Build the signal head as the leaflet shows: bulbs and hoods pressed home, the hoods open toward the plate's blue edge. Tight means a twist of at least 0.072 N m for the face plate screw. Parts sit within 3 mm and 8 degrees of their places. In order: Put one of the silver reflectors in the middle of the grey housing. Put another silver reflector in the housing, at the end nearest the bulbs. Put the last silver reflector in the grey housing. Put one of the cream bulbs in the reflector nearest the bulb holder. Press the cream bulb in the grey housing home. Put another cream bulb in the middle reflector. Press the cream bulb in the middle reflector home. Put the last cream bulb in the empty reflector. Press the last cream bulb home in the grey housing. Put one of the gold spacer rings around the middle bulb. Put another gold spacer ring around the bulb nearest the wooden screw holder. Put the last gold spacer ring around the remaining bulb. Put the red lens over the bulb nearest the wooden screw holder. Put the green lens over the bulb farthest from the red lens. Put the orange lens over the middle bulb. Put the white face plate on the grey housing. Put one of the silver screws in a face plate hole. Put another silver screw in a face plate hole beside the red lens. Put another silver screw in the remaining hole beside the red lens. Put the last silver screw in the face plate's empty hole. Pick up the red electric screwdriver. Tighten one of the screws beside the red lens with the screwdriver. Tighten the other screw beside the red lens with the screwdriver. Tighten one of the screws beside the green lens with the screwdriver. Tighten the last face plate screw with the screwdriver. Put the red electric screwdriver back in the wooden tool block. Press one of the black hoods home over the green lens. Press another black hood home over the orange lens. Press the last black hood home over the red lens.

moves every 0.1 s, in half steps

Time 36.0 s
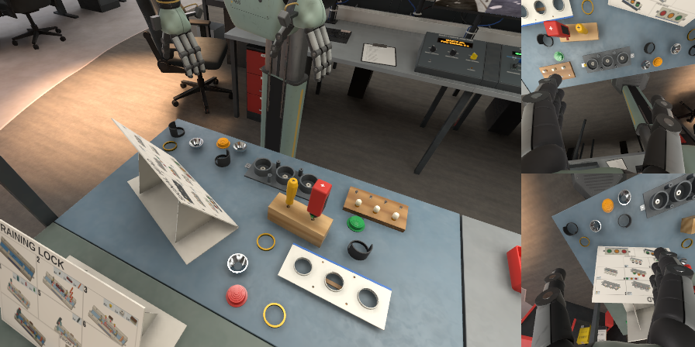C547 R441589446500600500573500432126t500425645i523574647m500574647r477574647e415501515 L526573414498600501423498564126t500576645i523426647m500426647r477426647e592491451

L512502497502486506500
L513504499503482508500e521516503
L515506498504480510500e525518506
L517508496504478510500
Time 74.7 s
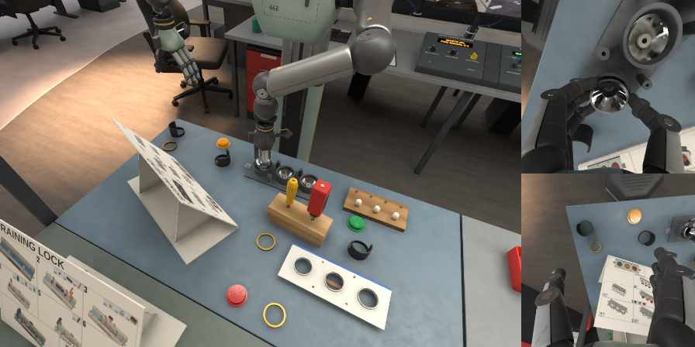C547 R430609467500600500590500456126t500425645i523574647m500574647r477574647e402516531 L508674428500600500507500400052t500537645i523476646m500467647r477475647e568564410

L503502501t500499500i500500501m500500501r500501500
Lt500501500i500499500m500499500r500499500
Li500499500m500499500
Lt500501500i500498500m500498500r500499500
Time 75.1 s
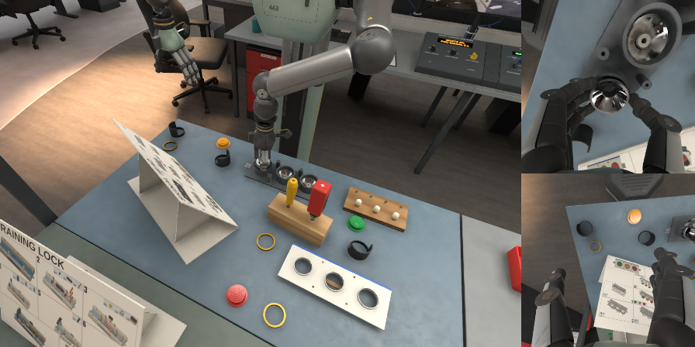C547 R430609467500600500590500456126t500425645i523574647m500574647r477574647e402516531 L508674428500600500507500400055t500539645i523475646m500466647r477474647e568564410

L502500503i500498500m500498500r500498500
L502492503t500505500i500493500m500494500r500494500
L502480503t500509500i500484500m500491500r500485500
L503464501i500483500m500492500r500484500
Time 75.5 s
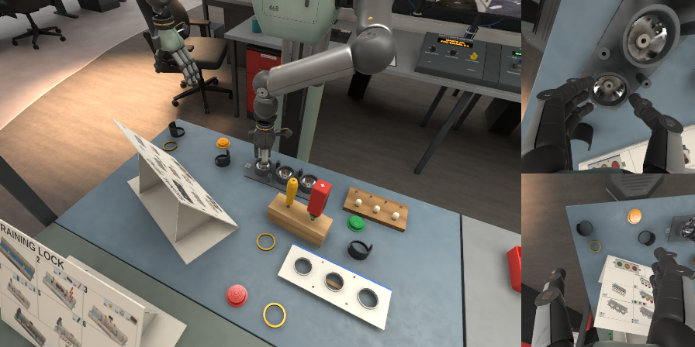C547 R430609466500600500590500456126t500425645i523574647m500574647r477574647e402516531 L508673428500600500507500400060t500541645i523471646m500463647r477470647e568563410

L503452501t500505500i500488500m500496500r500489500
L503454501t500501500e502470496
L503464501t500498500e501472497
L503480501t500497500
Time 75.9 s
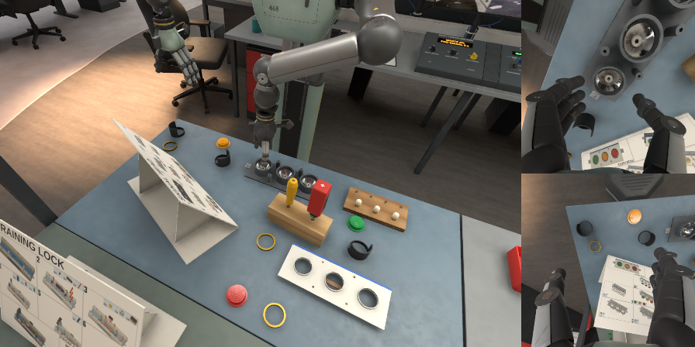C547 R430609467500600500590500456126t500425645i523574647m500574647r477574647e402516531 L508664428500600500507500400072t500547645i523458647m500458647r477458647e569557409

hold
hold
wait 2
Lt500504501i500492501m500495501r500491501
Lt500515503i500474500m500485502r500474499
